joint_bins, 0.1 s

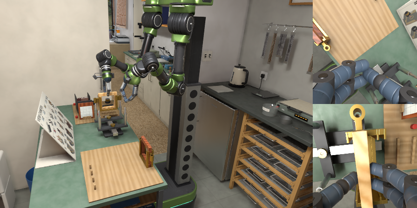R joints -24 12 108 34 -101 126, 474 13 1115, -1 -5 -100, 1 -100 5, 11, tips 0 -15 145, 12 13 146, -12 13 146. L joints 33 -5 137 46 -99 125, 432 331 1184, 26 0 -97, 74 -64 20, 0, tips 0 6 145, 12 -3 146, -12 -3 146. Torso joints 821. Base. Camera 723 1384 1605, -37 -85 -38, -92 39 4

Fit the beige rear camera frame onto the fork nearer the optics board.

128 127 126 128 131 126 0 128 128 128 128 128 128 128 128 128 128 128 128 128 128 128 0 128 128 128 128 128 128 128 128 128 128 128 128 128
